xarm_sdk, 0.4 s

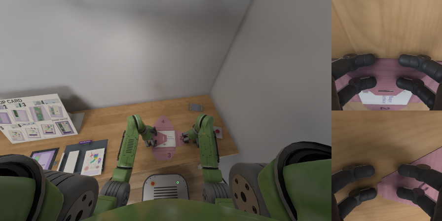R 367 -185 0, 0 12 -99, 0 99 12, 29, tips 18 -22 131, 18 22 130, -18 21 131, -18 -22 131. L 385 65 5, 0 -31 -95, 100 0 0, 28, tips 19 22 130, 18 -22 131, -18 -22 131, -18 22 131. Base. Head -2 55. Camera 102 -5 747, 57 -2 -82, -4 -100 0
right.set_servo_cartesian([367.1, -185.0, 0.2, 173.0, -0.1, 179.7])
right.set_gripper_position(194)
right.move_thumb(18.4, -22.5, 130.7)
right.move_index(18.4, 22.3, 130.3)
right.move_middle(-18.4, 21.4, 131.1)
right.move_ring(-18.4, -22.4, 130.7)
left.set_servo_cartesian([385.4, 65.4, 5.0, 179.8, 18.2, 89.7])
left.set_gripper_position(191)
left.move_thumb(18.6, 22.1, 130.4)
left.move_index(18.4, -22.3, 130.6)
left.move_middle(-18.4, -21.7, 130.7)
left.move_ring(-18.4, 21.7, 130.8)
base.move(0.0, 0.0, 0.0)
head.move(-2.5, 55.0)

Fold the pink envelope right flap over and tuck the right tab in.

right.set_servo_cartesian([366.8, -180.0, -1.1, 171.5, -0.1, 179.7])
right.set_gripper_position(191)
right.move_thumb(18.4, -22.3, 130.8)
right.move_index(18.4, 22.4, 130.4)
right.move_middle(-18.4, 21.9, 130.8)
right.move_ring(-18.4, -22.0, 130.7)
left.set_servo_cartesian([384.5, 67.3, 0.4, 180.1, 17.8, 89.8])
left.set_gripper_position(192)
left.move_index(18.4, -22.5, 130.9)
left.move_middle(-18.4, -21.8, 132.6)
left.move_ring(-18.4, 21.9, 132.1)
base.move(-0.1, 0.0, 0.0)
head.move(-2.5, 54.8)
